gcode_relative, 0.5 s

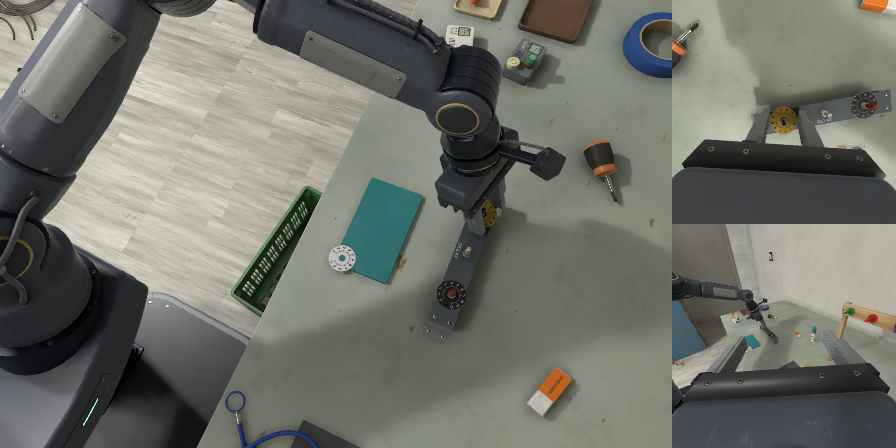R 383 -38 337, 48 86 -15, 88 -48 3, 110. L 529 531 51, 33 -6 -94, -21 -98 0, 39. Camera 516 232 677, -25 29 -93, 88 46 -9

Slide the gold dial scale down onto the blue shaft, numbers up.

T1 G91 G1 X0.0 Y0.1 Z0.0
T2 G91 G1 X0.9 Y0.5 Z0.5 A0.0 B0.0 C0.0 S35.0
